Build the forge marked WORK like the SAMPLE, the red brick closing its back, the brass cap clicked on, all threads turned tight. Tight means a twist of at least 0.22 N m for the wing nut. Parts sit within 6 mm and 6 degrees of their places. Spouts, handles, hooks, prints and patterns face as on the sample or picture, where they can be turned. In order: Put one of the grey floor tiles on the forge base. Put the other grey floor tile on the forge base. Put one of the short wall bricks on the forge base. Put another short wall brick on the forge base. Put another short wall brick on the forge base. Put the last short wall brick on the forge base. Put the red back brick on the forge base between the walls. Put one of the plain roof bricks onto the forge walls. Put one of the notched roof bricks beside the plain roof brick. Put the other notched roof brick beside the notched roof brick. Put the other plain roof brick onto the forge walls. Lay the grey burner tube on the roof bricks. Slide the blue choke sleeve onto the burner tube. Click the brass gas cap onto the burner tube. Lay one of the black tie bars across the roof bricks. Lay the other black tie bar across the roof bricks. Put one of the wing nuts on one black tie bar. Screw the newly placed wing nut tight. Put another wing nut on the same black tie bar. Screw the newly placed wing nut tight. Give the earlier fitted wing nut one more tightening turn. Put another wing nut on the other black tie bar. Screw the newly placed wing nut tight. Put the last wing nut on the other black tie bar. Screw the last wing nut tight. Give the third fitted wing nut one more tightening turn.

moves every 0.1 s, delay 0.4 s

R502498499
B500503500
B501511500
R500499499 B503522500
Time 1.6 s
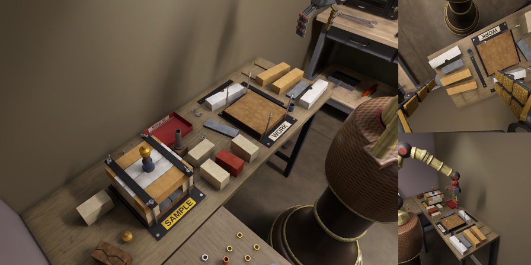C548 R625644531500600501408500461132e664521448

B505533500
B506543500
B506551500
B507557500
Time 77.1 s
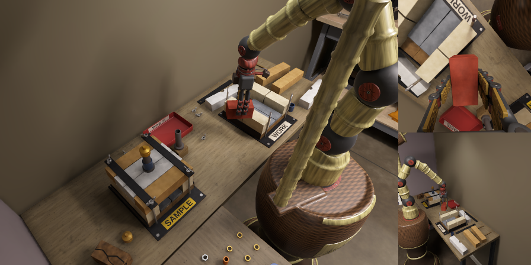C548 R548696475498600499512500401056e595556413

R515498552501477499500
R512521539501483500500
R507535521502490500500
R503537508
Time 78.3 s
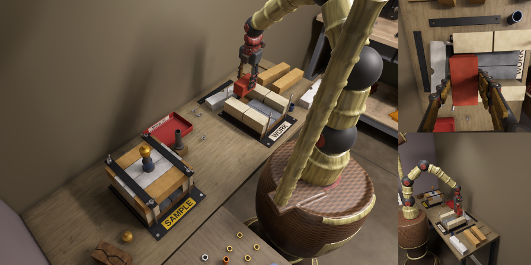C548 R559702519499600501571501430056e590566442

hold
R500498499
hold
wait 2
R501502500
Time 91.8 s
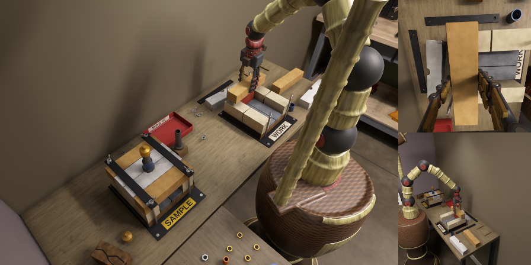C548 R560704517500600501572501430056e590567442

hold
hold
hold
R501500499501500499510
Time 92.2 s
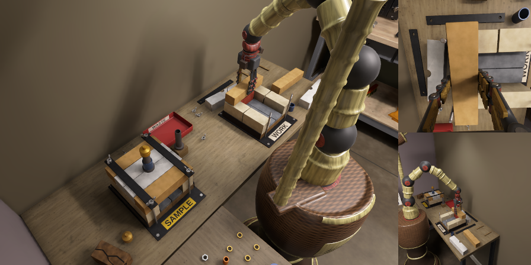C548 R558709519500600502572501431056e588569445

R501500499501500499507
hold
hold
hold
hold
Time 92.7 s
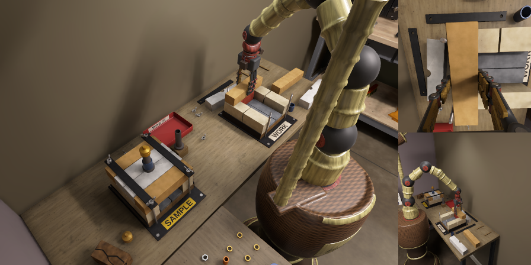C548 R558709519499600501572501431056e588569446

R501496499
R502486499
R500475501500501500500
R493467506500502500500
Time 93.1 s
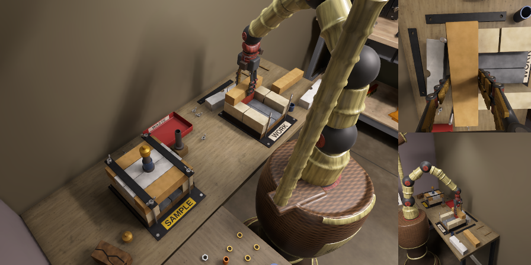C548 R558710519500600502572501431063e587570446

R483466512499504500500
R471473522499506500500
R464487527499508501500
R466510525500507501500
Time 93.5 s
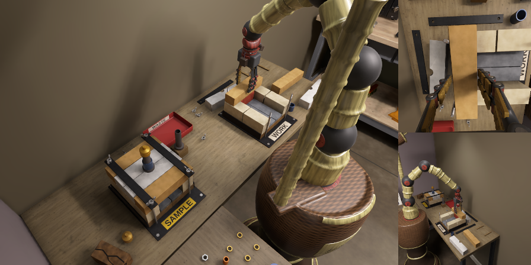C548 R558703519500600502572501430063e588568443

R473529519500506501500
R484542511500504501500
R492544506
R498541501501501501500
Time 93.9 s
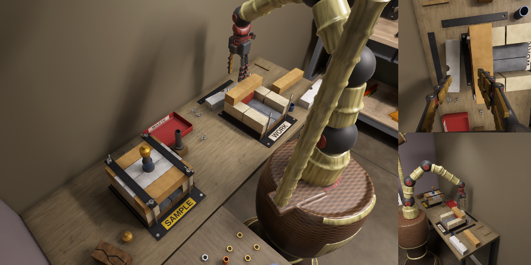C548 R545695528500600501565501424063e584568446

R500535500
R501529499
R501522499
R501511500
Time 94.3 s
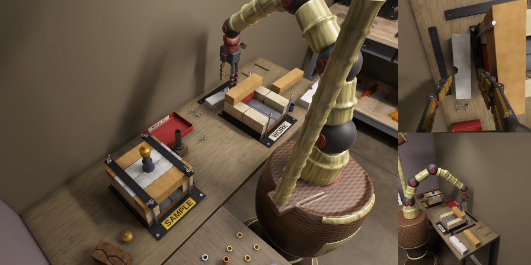C548 R538712533500600500562500421063e577578457

R502503499
hold
hold
R501507499
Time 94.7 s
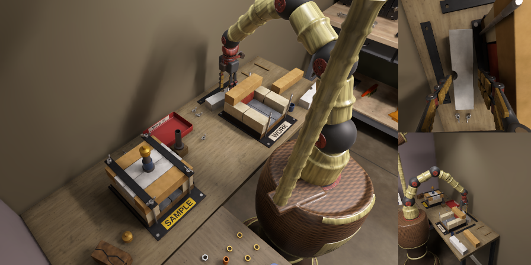C548 R538724533500600501561501421063e574584462

R501516499
R502519499
R501512500
R501505500
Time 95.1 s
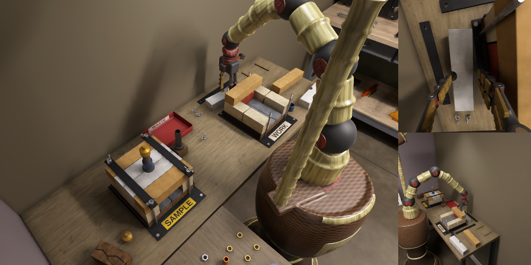C548 R538724533499600501561501421063e574585462

R501500499
hold
R502498499500500500470
hold
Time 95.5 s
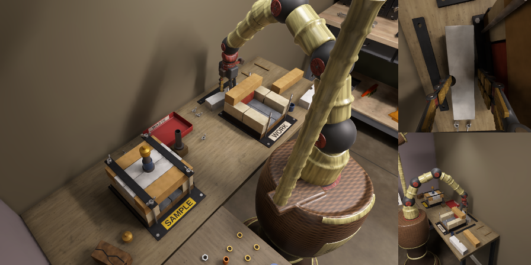C548 R538731533500600501561501421063e573589465

hold
hold
hold
hold
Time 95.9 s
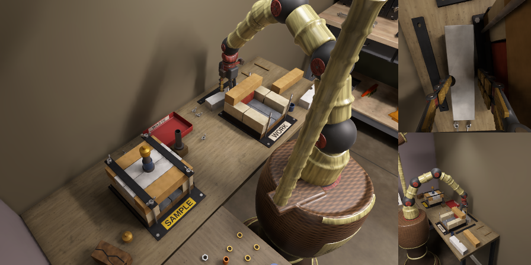C548 R538731533500600501561501421063e573589465

hold
hold
hold
hold
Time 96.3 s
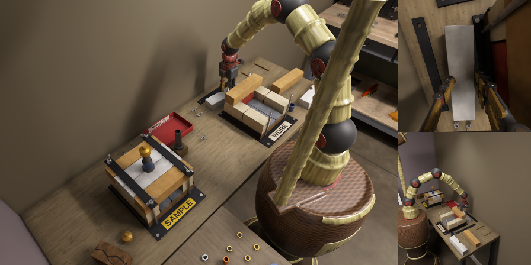C548 R538731533500600501561501421045e573589465

hold
hold
R501485500
R501470500
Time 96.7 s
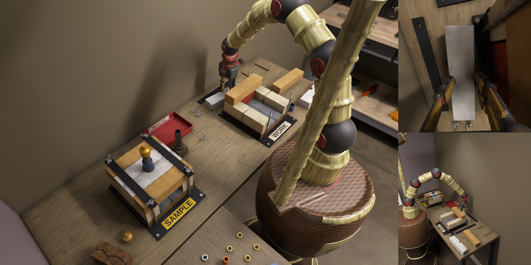C548 R538731533500600501561501421044e573589465

R500452501
R501441499
R501433500
R501429500500501500500
R503428499500504500500
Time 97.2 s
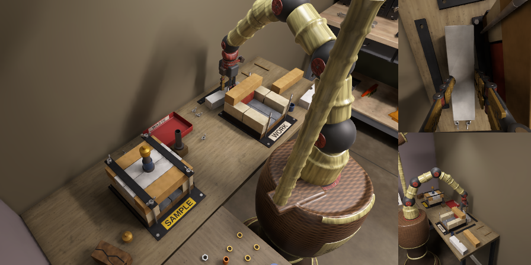C548 R538727534500600501561501421044e574586463

R505429498500509500500
R510436494500521500500
R514446490499531500500
R516462487499537500500
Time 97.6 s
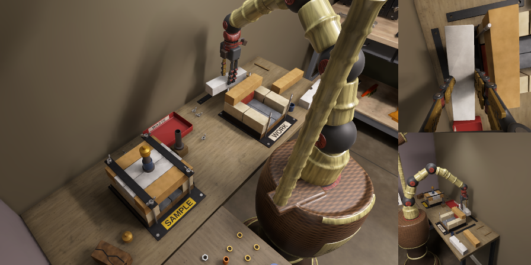C548 R538702533500600501561501421044e579575453

R517476487500539500500
R517488487500540500500
R517492487500539500500
R518497486499539500500
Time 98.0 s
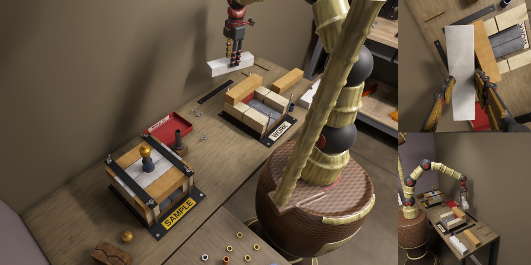C548 R541676531500600501537501407044e585565443

R518499486500539500500
R517502486500539500500
R517504486500539500500
R517505487500539500500
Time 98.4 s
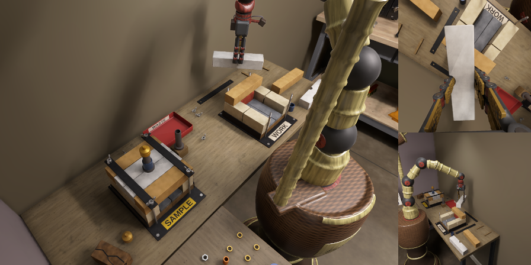C548 R548670525500600501481501402044e589561436

R518507487500539500500
R518508486500539500500
R518509485499539500500
R517510486500539500500
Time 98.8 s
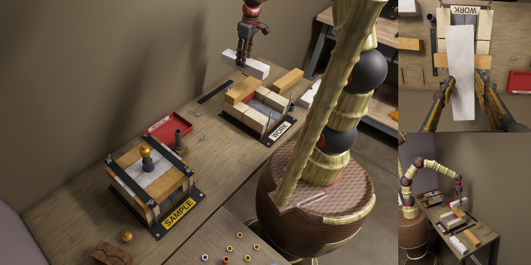C548 R554672520500600501431501427044e593559431

R517512487500539500500
R517514487500539500500
R516515487499538500500
R515518487500534500500
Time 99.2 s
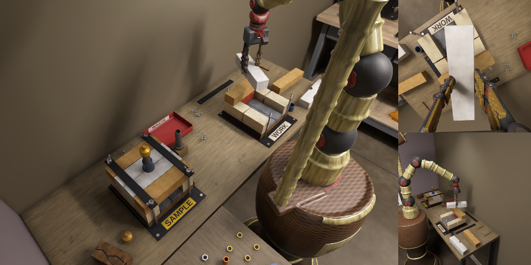C548 R561676514500600501403500476044e596557427

R514520488500530500500
R512523490500526500500
R510525492500521500500
R507525495500513500500
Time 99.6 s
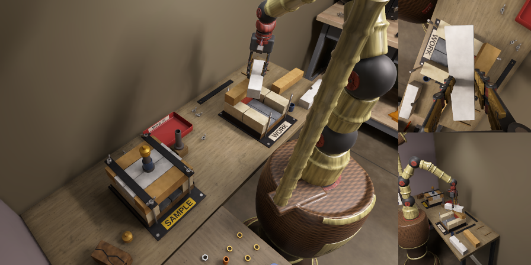C548 R568683509499600501405499532044e598557425

R504521497500506500500
R502511498500502500500
R501502499500501500500
hold
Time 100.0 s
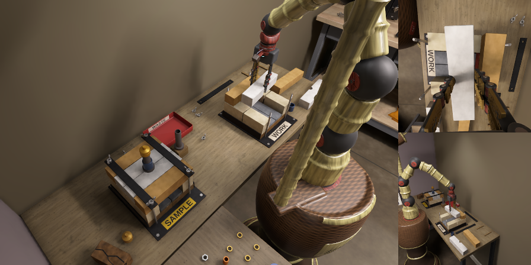C548 R572694505499600501424499565044e598559427

hold
R497504503
R493510507
R494513506499500500500
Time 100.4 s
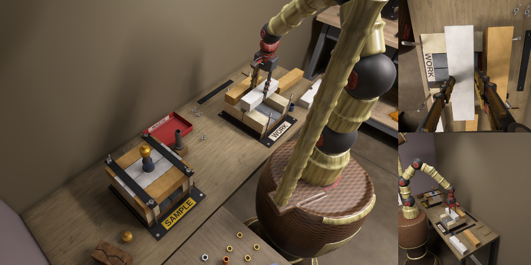C548 R573700505500600501428499570044e597561430

R497511503500500500510
R500505500500500501505
hold
hold
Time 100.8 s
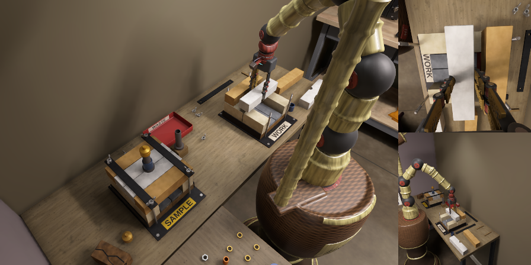C548 R572703506500600501428499570044e596562433

hold
hold
R501498500501500501500
R502494499504500504500
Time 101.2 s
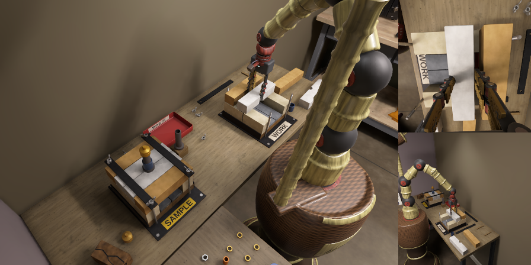C548 R571706507499600500428499570045e595564435

R503489497507500507500
R503487496510500511500
R503489496511500512500
R501494500508501508500
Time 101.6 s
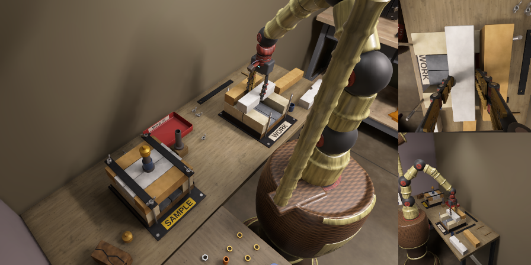C548 R571706507499600500428499570050e595564435

R497497505
R493500508
R492500508
R493499506
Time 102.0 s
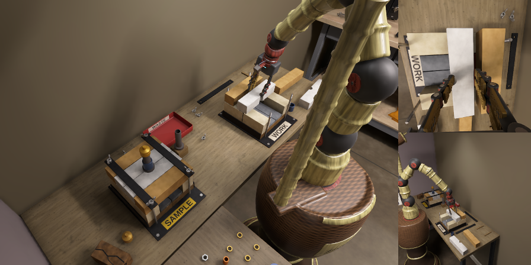C548 R571702506486598513429481568049e600560425

R495499504
hold
hold
hold
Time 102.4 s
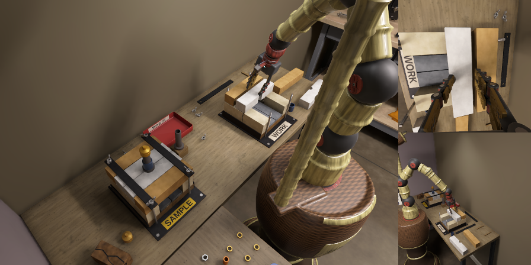C548 R569702509484597516430477568050e600561426

R502485498
R506474498500500500523
R520472503
R535482509498499499500
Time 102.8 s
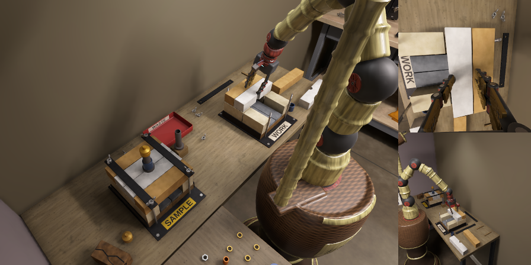C548 R568702510484597516430477568050e599561427

R546494516497499498500
R552504520497499497500
R554510520498499496500
R554511519498499496500
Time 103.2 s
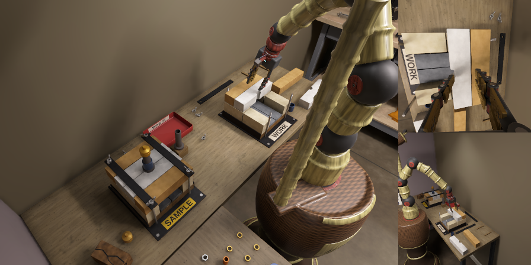C548 R571694510484597516430477568050e602558422

R553512517498499496500
R553513517498499496500
R553514518498499496500
R552514518498499496500
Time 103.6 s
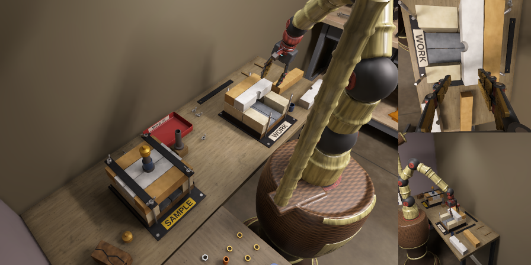C548 R591695517486598512429482568070e606560428

R552515518498499496500
R552516518498500496500
R552517517498500496500
R550518517498499496500
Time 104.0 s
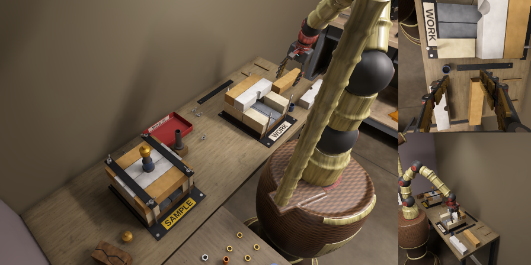C548 R613700525490599508427487567073e613564439

R548520516498499496500
R544522515498499497500
R537523513499499497500
R529523510
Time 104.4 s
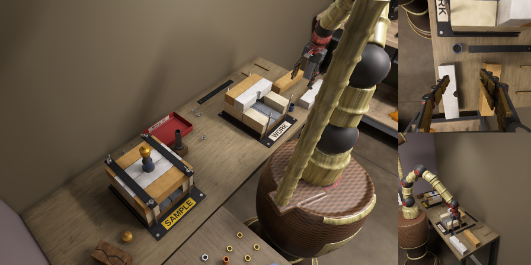C548 R634707533494600505426492567073e621571450

R519521506500500497500
R510519503500500498500
R503512500
hold
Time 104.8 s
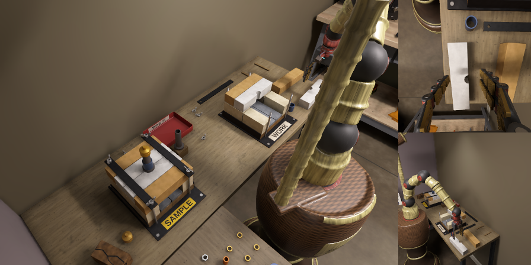C548 R653716539497600501425497566073e630580461

hold
hold
hold
hold
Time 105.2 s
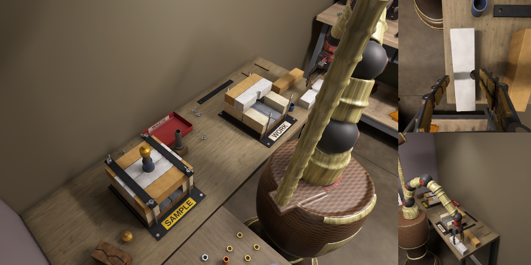C548 R659724541499600500425499566073e633586466

R499498499
R498498499
hold
hold
hold
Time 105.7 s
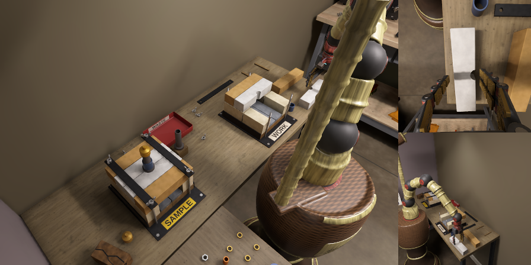C548 R659725541500600501425499566073e633586466

R499507498
R499515497
R499518497
R500512499
R500506499
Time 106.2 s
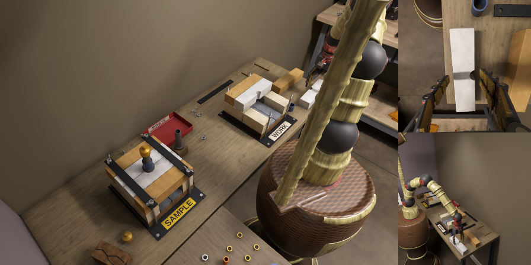C548 R658725541500600501425499566073e633586466

hold
hold
R499497498500500500471
R499498498
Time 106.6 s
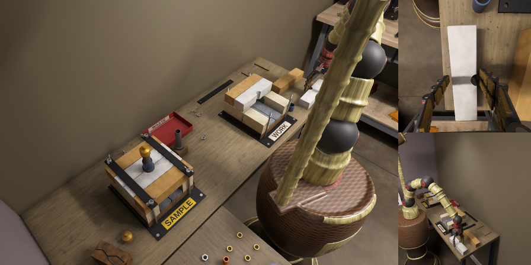C548 R658732541499600501425499566073e634589468

hold
hold
hold
hold
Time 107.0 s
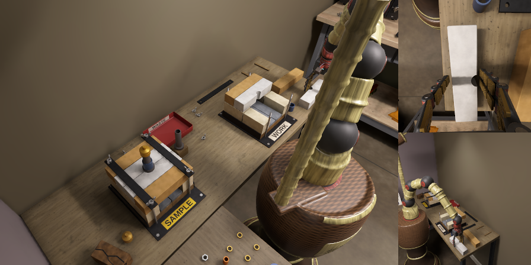C548 R658732541499600501425499566073e634589469

hold
hold
hold
hold
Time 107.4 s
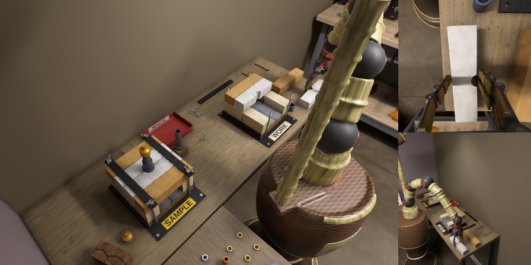C548 R658732541499600501425499566061e634589469

hold
hold
R500484499
R500469499
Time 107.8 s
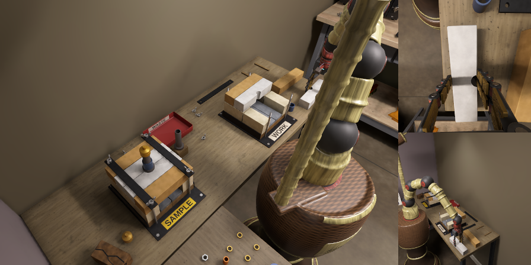C548 R658732541499600501425499566056e634589469

R500451500
R499442498
R497438498
R493439496
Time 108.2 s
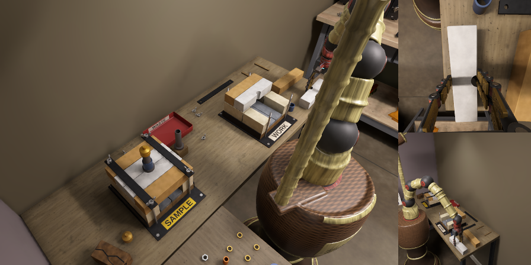C548 R658729541499600500425499566056e634589468

R482445489
R471452481500501500500
R461463473
R455471469
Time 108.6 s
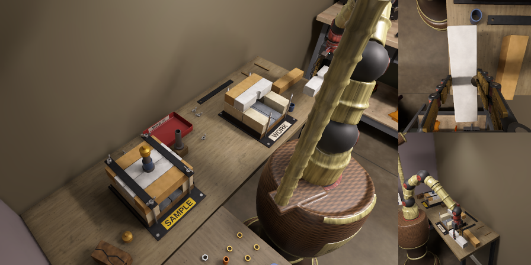C548 R657707540500600501425499566056e631578459

R452480467499501500500
R451485467
R451490467499501501500
R451492467500501501500
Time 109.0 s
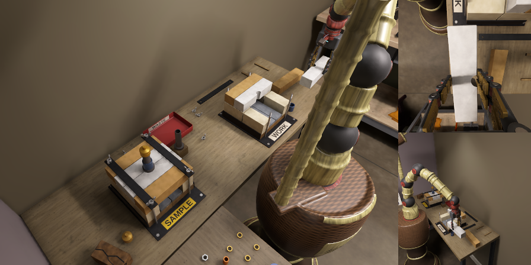C548 R645690532500600501425499567056e623567446

R450495467
R450497466500501501500
R450501466499501501500
R450503467499501501500
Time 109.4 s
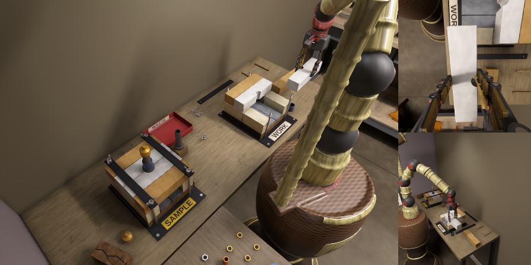C548 R625685519500600501426500568056e614560432

R452508468499501501500
R456513470
R465520476500501501500
R474524482
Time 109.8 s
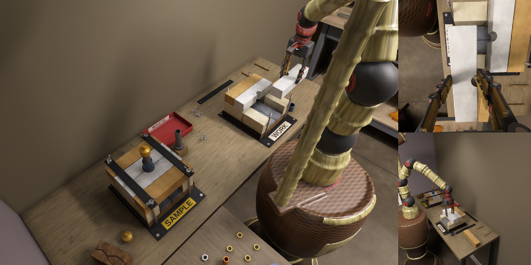C548 R604686506500600501427499569056e608556420

R485524490
R494522494
R499512498
hold
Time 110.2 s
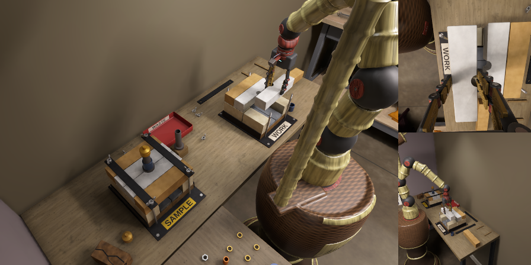C548 R587693495501600501428499570056e604556415

R501497499
hold
hold
hold
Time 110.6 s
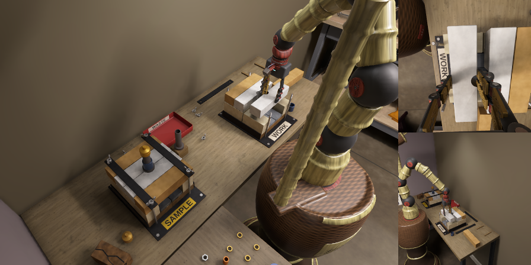C548 R584701493500600501428499570056e602558420

R501498501
R502498501
hold
hold
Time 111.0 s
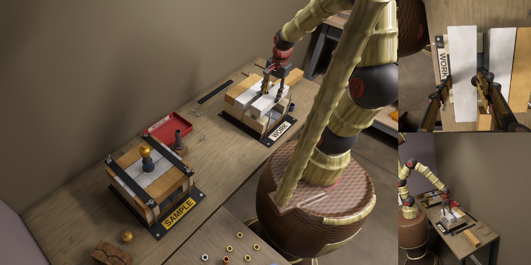C548 R584701493500600501428499570056e602558419

hold
R497503503
R494510506
R495512506
R498511503500500500510
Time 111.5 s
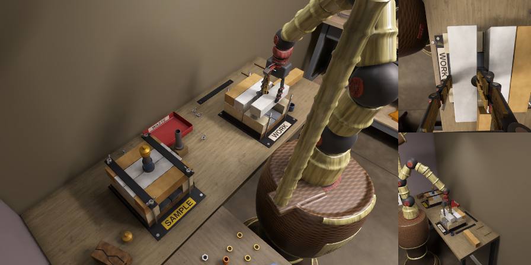C548 R584701494500600501428499570056e602558420

R500504501500500500505
R501500498
hold
hold
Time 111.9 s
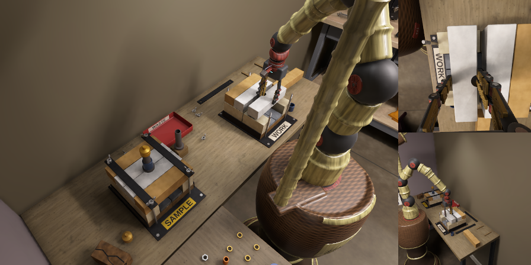C548 R582705496500600501428499569056e601560425

hold
R501498500501500501500
R502494499504500504500
R503489497507500508500
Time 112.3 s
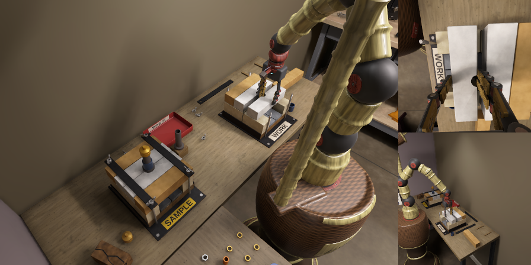C548 R582706496500600501428499570061e600561426

R503487496510500511500
R503488496511500512500
R500492500508500508500
R496497505
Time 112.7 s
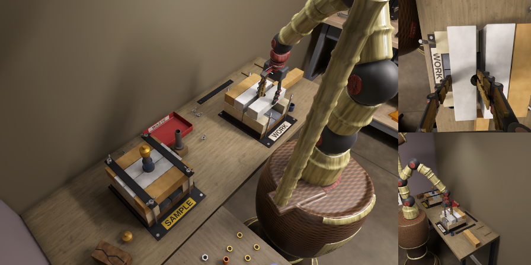C548 R582705496496600504428495569061e601560424

R493500508
R492500509
R493498507
R495498504
